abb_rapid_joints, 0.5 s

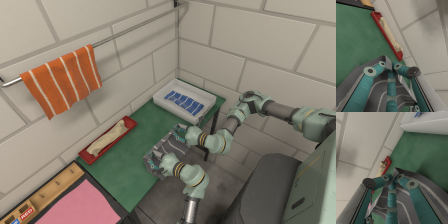R joints 66 30 -98 118 24 -110 -48, 592 -99 921, 96 -1 -29, -29 0 -96, 0, tips 0 -8 148, 5 5 149, -6 4 148. L joints 33 19 -54 117 5 -94 -94, 593 81 920, 96 0 -29, 29 -1 96, 1, tips 0 6 148, 7 -6 148, -8 -6 148. Torso joints 349. Base. Camera 260 355 1625, 44 -54 -72, -79 -61 -3
T_ROB_R: MoveAbsJ [66.4,29.7,-97.7,118.2,24.4,-109.7,-47.7], vmax, fine, tool0;
T_ROB_R: g_MoveTo 0.0;
T_ROB_R: Set_thumb [0.0,-8.1,148.1];
T_ROB_R: Set_index [4.6,5.1,148.7];
T_ROB_R: Set_middle [-6.0,4.0,148.2];
T_ROB_L: MoveAbsJ [32.9,19.2,-53.8,116.8,5.5,-93.8,-94.5], vmax, fine, tool0;
T_ROB_L: g_MoveTo 0.7;
T_ROB_L: Set_thumb [0.0,6.3,148.5];
T_ROB_L: Set_index [6.6,-5.5,148.3];
T_ROB_L: Set_middle [-8.2,-5.8,148.5];
Set_torso [349.4];
Set_base [0.0,0.0,0.0];

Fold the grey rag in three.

T_ROB_R: MoveAbsJ [66.1,29.5,-98.3,117.1,23.8,-108.7,-47.9], vmax, fine, tool0;
T_ROB_R: g_MoveTo 21.8;
T_ROB_R: Set_thumb [0.0,12.8,135.5];
T_ROB_R: Set_index [-19.9,-11.7,129.0];
T_ROB_R: Set_middle [18.3,-10.9,129.7];
T_ROB_L: MoveAbsJ [32.5,19.3,-54.2,115.8,4.8,-92.4,-93.9], vmax, fine, tool0;
T_ROB_L: g_MoveTo 19.9;
T_ROB_L: Set_thumb [0.0,-15.5,135.6];
T_ROB_L: Set_index [-16.7,9.7,130.0];
T_ROB_L: Set_middle [16.5,9.6,130.7];
Set_base [0.0,0.1,0.0];
